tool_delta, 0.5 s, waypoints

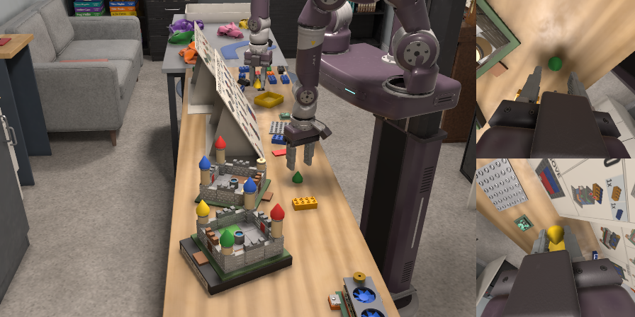R 72 634 1732, 0 100 0, -96 -1 29, 31. L 179 708 1254, -1 100 1, 88 0 48, 50. Base. Camera 770, 0 48 88, 100 0 0

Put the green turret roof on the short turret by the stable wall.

R683456462501500500469 L500499499500500499500 B500500500
